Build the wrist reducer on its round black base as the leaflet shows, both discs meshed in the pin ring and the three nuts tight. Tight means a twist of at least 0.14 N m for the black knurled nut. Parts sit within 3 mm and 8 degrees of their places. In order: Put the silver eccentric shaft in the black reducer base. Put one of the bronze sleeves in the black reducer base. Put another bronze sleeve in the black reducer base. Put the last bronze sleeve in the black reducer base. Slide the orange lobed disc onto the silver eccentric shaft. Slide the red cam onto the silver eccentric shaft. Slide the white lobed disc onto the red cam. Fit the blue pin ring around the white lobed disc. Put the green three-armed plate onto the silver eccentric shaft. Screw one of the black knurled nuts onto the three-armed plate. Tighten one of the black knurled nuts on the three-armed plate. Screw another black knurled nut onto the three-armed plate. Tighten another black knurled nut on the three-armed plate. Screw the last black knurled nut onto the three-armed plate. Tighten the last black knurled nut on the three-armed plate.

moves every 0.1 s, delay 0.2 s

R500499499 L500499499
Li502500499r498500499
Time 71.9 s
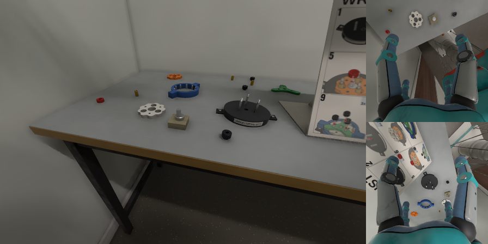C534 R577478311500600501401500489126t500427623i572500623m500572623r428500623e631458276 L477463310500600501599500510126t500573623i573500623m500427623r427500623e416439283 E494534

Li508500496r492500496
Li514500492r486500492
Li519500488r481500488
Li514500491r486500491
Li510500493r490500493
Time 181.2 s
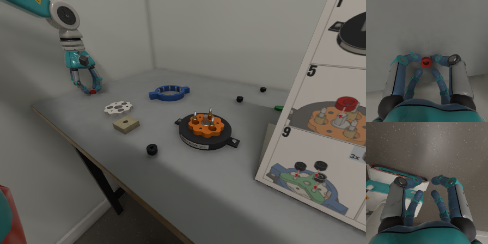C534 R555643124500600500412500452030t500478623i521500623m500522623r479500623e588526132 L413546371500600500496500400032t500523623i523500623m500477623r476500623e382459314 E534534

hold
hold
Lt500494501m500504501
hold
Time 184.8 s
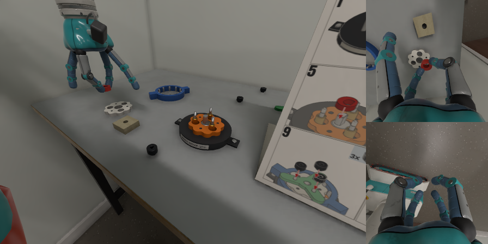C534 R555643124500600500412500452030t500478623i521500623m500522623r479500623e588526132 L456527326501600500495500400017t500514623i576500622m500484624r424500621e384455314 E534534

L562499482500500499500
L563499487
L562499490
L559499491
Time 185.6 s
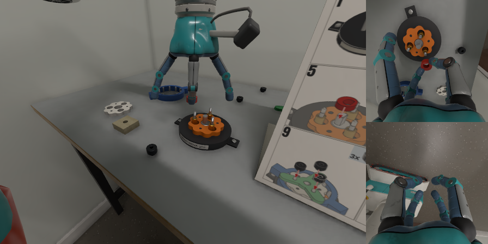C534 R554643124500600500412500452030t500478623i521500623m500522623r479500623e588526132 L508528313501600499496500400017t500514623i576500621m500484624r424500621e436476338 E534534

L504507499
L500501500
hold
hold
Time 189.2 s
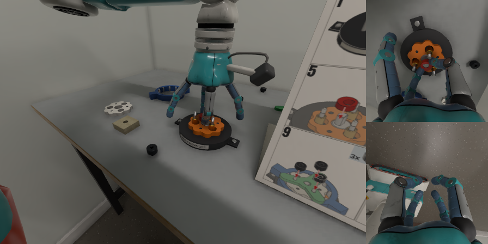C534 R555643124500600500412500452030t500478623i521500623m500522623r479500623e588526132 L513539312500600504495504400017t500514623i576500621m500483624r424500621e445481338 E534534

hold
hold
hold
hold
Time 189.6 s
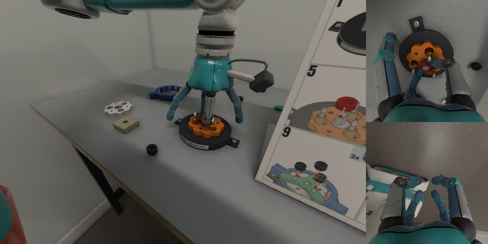C534 R555643124500600500412500452030t500478623i521500623m500522623r479500623e588526132 L513540312500600505495505400017t500514623i576500621m500483624r424500621e446482337 E534534

Lt500493496m500511495
Lt500501500m500501500
L499499500t500501500m500499500
Lt500502500m500497500
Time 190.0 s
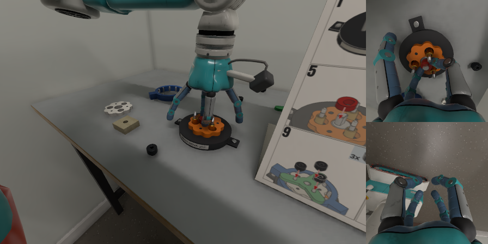C534 R555643124500600500412500452030t500478623i521500623m500522623r479500623e588526132 L513540312500600505495505400018t500515623i576500621m500483624r424500621e446482337 E534534

Lt500503500m500496500
Lt500507500i506500497m500493499r494500497
Li513500493m500495499r489500494
Lt500506500i514500492m500497499r485500491
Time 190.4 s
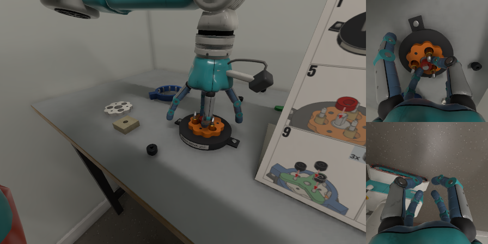C534 R555643124500600500412500452030t500478623i521500623m500522623r479500623e588526132 L513540312500600505495505400025t500518623i576500621m500480624r424500621e446482337 E534534

Lt500504500i513500491m500500499r487500492
Lt500503501i509500493r490500493
Lt500502501
hold
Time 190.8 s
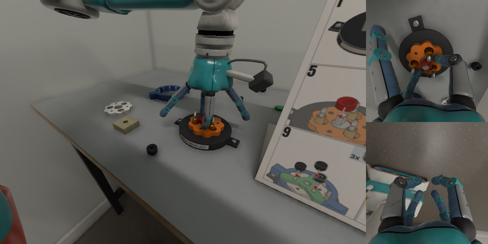C534 R555643124500600500412500452030t500478623i521500623m500522623r479500623e588526132 L513540312500600505495505400034t500524623i591500612m500476623r408500612e446482337 E534534

Li502500498r499500499
hold
hold
L500491499t500512500m500490500r498500498
L499481500t500523499m500482500
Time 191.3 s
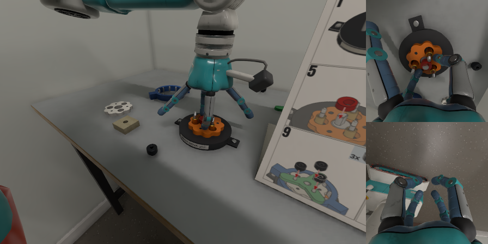C534 R555643124500600500412500452030t500478623i521500623m500522623r479500623e588526132 L513540312500600505495505400034t500524623i596500609m500477623r405500610e446482337 E534534

L494470501t500525499m500475500
L486464501500499500500t500519500m500476500
L467473502499497500500m500484500
L448486505499496500500
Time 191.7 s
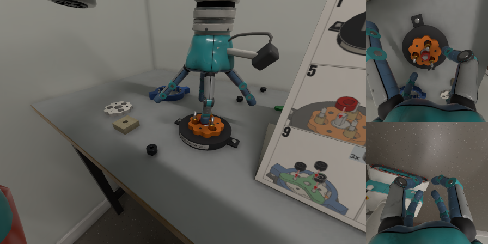C534 R554643124500600500412500452030t500478623i521500623m500522623r479500623e588526132 L511530312500600505495505400077t500548623i596500608m500457623r405500610e445478338 E534534

L438494509498495500500t500501500
L439498513498495500500
L441499520499494500500
L442499526499494500500
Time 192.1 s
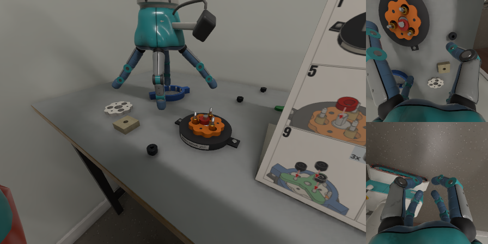C534 R555643124500600500412500452030t500478623i521500623m500522623r479500623e588526132 L488525315500600503502503400095t500555623i596500608m500446623r405500610e423471337 E534534

L448499533498495500500
L454502538498495500500
L461513537499496500500
L469524531500497500500
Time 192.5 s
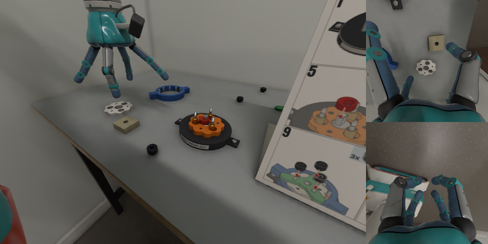C534 R555643124500600500412500452030t500478623i521500623m500522623r479500623e588526132 L464525328500600501510501400095t500555623i596500608m500446623r405500610e394462324 E534534

L480531520500498501500
L490533509
L497527503
L499518501e504505504
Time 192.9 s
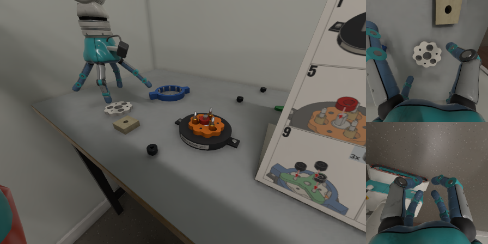C534 R555643124500600500412500452030t500478623i521500623m500522623r479500623e588526132 L452537339500600500514500401095t500555623i596500608m500446623r405500610e386460318 E534534

L500508500e502501502
L501501500
L500499499
hold
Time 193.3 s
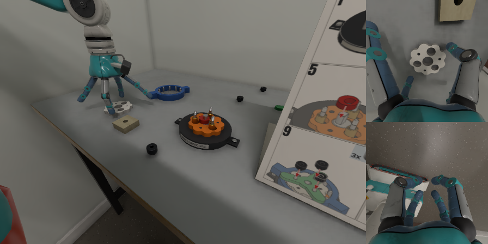C534 R554643124500600500412500452030t500478623i521500623m500522623r479500623e588526132 L452543340500600500514500401095t500555623i596500608m500446623r405500610e387463319 E534534

hold
L500499500
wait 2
L500503500
L500507500
L500507500
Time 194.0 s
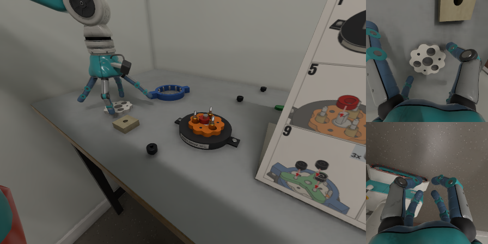C534 R555643124500600500412500452030t500478623i521500623m500522623r479500623e588526132 L452543339500600500514500401095t500555623i596500608m500446623r405500610e387463319 E534534

L500506501
hold
L500500500
hold
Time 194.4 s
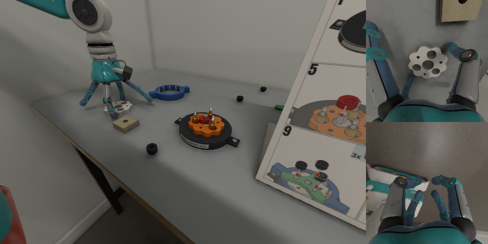C534 R555643124500600500412500452030t500478623i521500623m500522623r479500623e588526132 L452547340500600500514500401095t500555623i596500608m500446623r405500610e388465320 E534534

hold
Lt500494500m500505500
hold
Lm500505500
Lm500505500
Lm500505500
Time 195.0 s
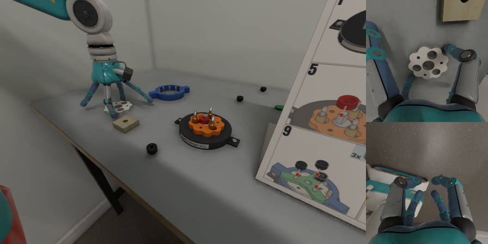C534 R555643124500600500412500452030t500478623i521500623m500522623r479500623e588526132 L452547340500600500514500401089t500550623i596500608m500448623r405500610e388465320 E534534

Lt500499500m500505500
Lt500498500m500506500
Lt500497500
Lt500497500m500505500
Lt500496500m500505500
Lt500495500m500505500r499500499
Lt500495500m500505500
Lt500499500m500501500
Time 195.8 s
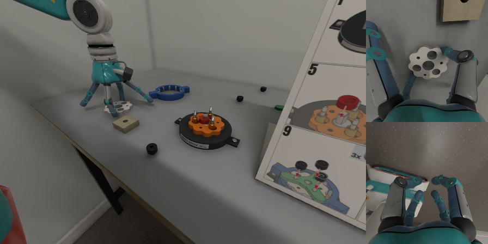C534 R555643124500600500412500452030t500478623i521500623m500522623r479500623e588526132 L452547340500600500514500401075t500544623i596500608m500456623r405500610e388465320 E534534

Lt500494499i499500501m500511499r499500499
Lt500487497i497500503m500520496r502500501
Lt500483496i495500504m500526494r504500504
Li495500504r505500504
Lt500482496i495500504m500527493r505500503
Li495500504m500526493r504500503
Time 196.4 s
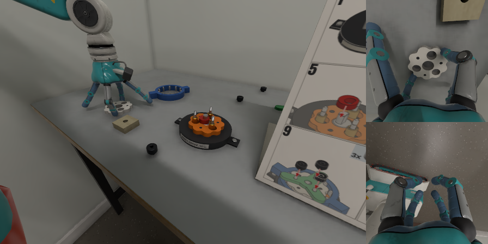C534 R555643124500600500412500452030t500478623i521500623m500522623r479500623e588526132 L452547340500600500514500401069t500541623i593500611m500459623r410500614e388465320 E534534

Li494500504r505500503
Li494500504r505500503
L500495500i494500504r503500502
L500486500i494500503r504500502
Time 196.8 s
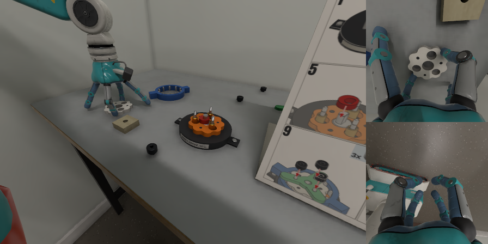C534 R555643124500600500412500452030t500478623i521500623m500522623r479500623e588526132 L452547340500600500514500401069t500541623i587500616m500459623r415500618e388465320 E534534

L501474499i494500503
L504463497i494500503r502500501
L515461493500502500500i495500502r503500501
L532467486500504500500
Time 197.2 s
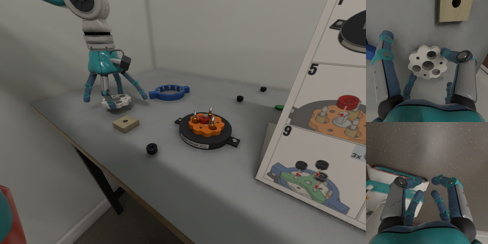C534 R555643124500600500412500452030t500478623i521500623m500522623r479500623e588526132 L452539339500600500514500401069t500541623i579500620m500459623r420500620e387462319 E534534

L547478480499505500500
L555490476500505500500r503500501
L558497474500506500500e554523531
L559499473500506500500e562519527
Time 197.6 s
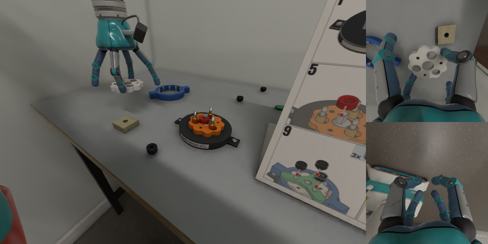C534 R555643124500600500412500452030t500478623i521500623m500522623r479500623e588526132 L468527333500600500508500400069t500541623i575500621m500459623r423500621e394462324 E534534

Re499500500 L560499473500506500500e566517522
L559500474500506500500e568515515
L553500476500505500500
L544501480500504500500
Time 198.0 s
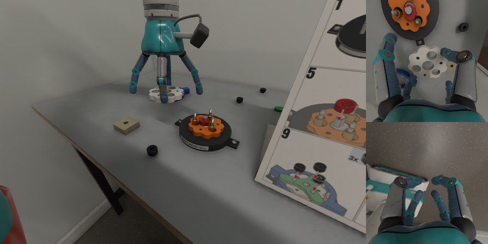C534 R555644124500600500412500452030t500478623i521500623m500522623r479500623e588526132 L495528321499600500498500400069t500541623i575500621m500459623r425500622e420472336 E534534

L531505485500503500500
L518509492500502499500
L507509497
L501504499
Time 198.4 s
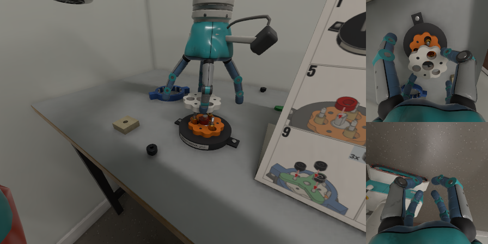C534 R555644124500600500412500452030t500478623i521500623m500522623r479500623e588526132 L512530313499600500493500400069t500541623i575500621m500459623r425500622e443476338 E534534

hold
hold
hold
hold
hold
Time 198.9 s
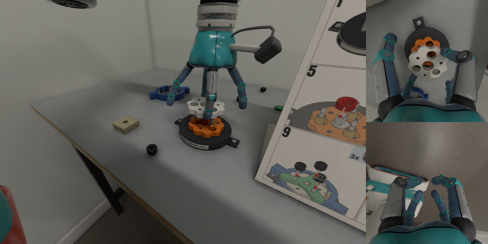C534 R555643124500600500412500452030t500478623i521500623m500522623r479500623e588526132 L513532313500600500493500400069t500541623i575500621m500459623r425500622e445478338 E534534

hold
L500504499
L500510499
L500512500
L500510500
L500505500
